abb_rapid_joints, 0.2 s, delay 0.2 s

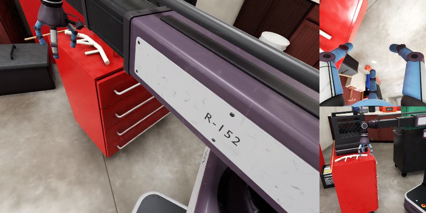R joints 24 129 166 8 -86 -96, 749 -280 988, 12 9 -99, 31 94 13, 93, tips 0 -59 147, 45 26 147, -45 26 147. Torso joints 751. Camera 212 128 1371, 17 -66 -73, -90 -40 15
MoveAbsJ [24.4,129.2,165.8,7.7,-85.9,-96.2], vmax, fine, tool0;
g_MoveTo 93.3;
Set_thumb [0.0,-59.4,146.7];
Set_index [45.3,26.2,146.8];
Set_middle [-45.3,26.2,146.8];
Set_torso [751.0];

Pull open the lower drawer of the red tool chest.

MoveAbsJ [32.6,89.4,125.2,14.4,-81.9,-86.5], vmax, fine, tool0;
g_MoveTo 61.3;
Set_thumb [0.0,-46.1,146.8];
Set_index [28.7,16.7,146.9];
Set_middle [-28.8,16.7,146.8];
